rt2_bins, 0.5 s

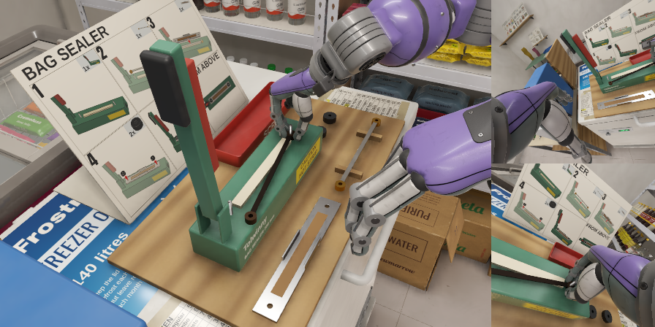R 619 -267 87, 1 0 -100, 83 -56 0, 11, tips 15 31 125, 24 56 126, 7 59 126, -10 40 66. L 482 105 274, 0 0 -100, -100 0 0, 96, tips 15 12 123, 21 -106 124, 4 -106 125, -13 -107 122. Camera 587 360 556, 14 -74 -66, -99 -14 -6

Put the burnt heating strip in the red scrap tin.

0 128 128 128 128 128 117 255 129 135 126 128 125 126 128 125 126 128 128 124 128 128 128 128 128 128 0 128 128 128 128 128 128 128 128 128 128 128 128
